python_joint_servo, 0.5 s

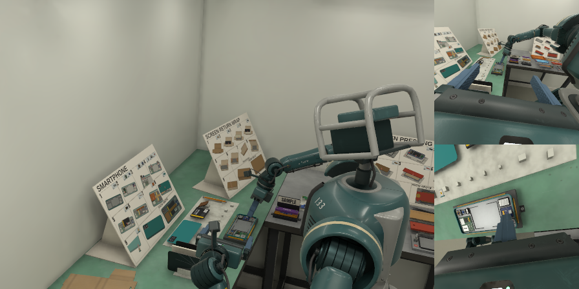R joints 74 90 -92 114 -94 53 26, 399 -393 46, 30 20 -93, 0 -98 -21, 0. L joints 11 31 4 128 -69 76 -47, 346 108 255, 5 -99 -10, -99 -4 -10, 110. Torso joints 378. Base. Camera 67 1150 936, 28 -89 -36, -95 -32 6
right.servo_j([1.293, 1.574, -1.607, 1.998, -1.643, 0.921, 0.447])
right.gripper.move(0.000)
left.servo_j([0.196, 0.538, 0.062, 2.236, -1.211, 1.330, -0.826])
left.gripper.move(0.110)
torso.move(0.378)
base.move(0.000, 0.000, 0.000)

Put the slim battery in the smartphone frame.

right.servo_j([1.440, 1.316, -1.629, 1.789, -1.701, 1.054, 0.514])
right.gripper.move(0.059)
left.servo_j([0.198, 0.538, 0.062, 2.236, -1.211, 1.330, -0.824])
